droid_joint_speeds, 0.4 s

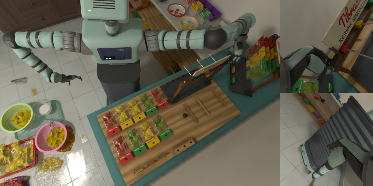R joints -29 95 -35 122 -81 41 40, 63 -378 712, 1 0 -100, -50 87 -1, 81, tips 13 -10 103, 18 89 104, 3 90 105. L joints 129 71 94 86 -52 -119 -82, 168 687 1082, -1 0 -100, -99 -11 1, 22, tips 14 -22 104, 18 -58 106, 3 -55 105. Torso joints 220. Base. Camera 655 73 1749, -40 7 -91, 8 100 4

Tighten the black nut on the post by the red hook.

[0.00, 0.00, 0.00, 0.00, 0.00, 0.00, 0.00, 0.00, 0.000, 0.000, 0.000, 0.000, 0.000, 0.000, 0.000, 0.000, 0.000, 0.11, 0.20, 0.09, -0.44, -0.12, -0.38, -0.19, 0.92, 0.000, -0.005, 0.000, 0.000, 0.003, 0.000, 0.000, 0.003, -0.001, 0.000, 0.000, 0.000, 0.000]
